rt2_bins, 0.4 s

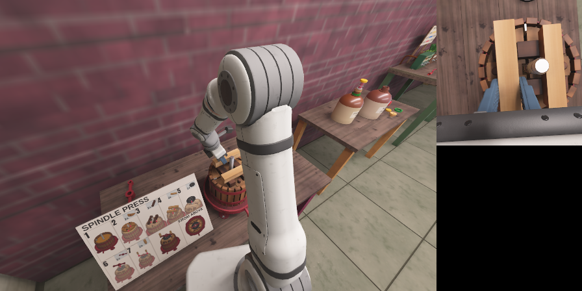R 512 42 260, 14 -35 -93, -93 -38 0, 30. Base. Camera 5 137 833, 72 -11 -69, -15 -99 0

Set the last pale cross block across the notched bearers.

0 126 128 122 128 128 128 255 128 128 128
